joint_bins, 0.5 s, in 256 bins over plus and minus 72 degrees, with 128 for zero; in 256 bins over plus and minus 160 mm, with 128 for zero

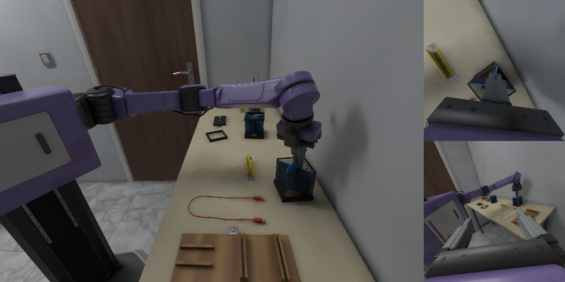R joints 149 104 43 132 2 -68 133, 352 -173 301, 2 100 -7, 100 -3 -4, 94. L joints 83 53 110 60 18 124 44, 605 519 115, 3 29 -96, 100 -8 0, 2. Torso joints 660. Base. Camera 749 7 444, -60 65 -47, 76 64 -9

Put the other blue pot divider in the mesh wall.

128 128 128 128 128 128 128 255 125 128 129 128 130 124 131 8 128 128 128 128
